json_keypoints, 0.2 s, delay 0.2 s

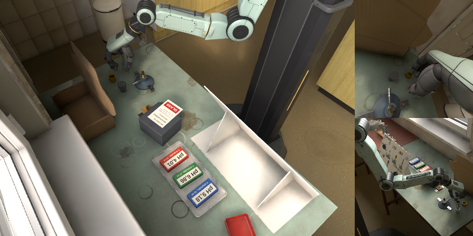R 577 -260 97, 0 0 -100, 89 -46 0, 34, tips 19 30 149, 31 83 150, 8 83 150, -14 49 78. Camera 782 594 855, -29 -52 -80, -87 49 0
{"arm": {"points": [576.9, -259.5, 217.1, 553.3, -247.4, 96.9, 601.4, -272.4, 97.2], "thumb": [19.2, 29.6, 148.8], "index": [30.9, 82.9, 150.4], "middle": [7.8, 82.7, 150.2], "ring": [-13.6, 49.0, 78.2]}}

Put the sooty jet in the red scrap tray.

{"arm": {"points": [516.3, -217.5, 218.0, 492.2, -205.6, 97.9, 540.8, -230.1, 98.1], "thumb": [19.1, 29.4, 149.0], "middle": [7.7, 82.9, 150.2], "ring": [-13.6, 48.2, 79.6]}}
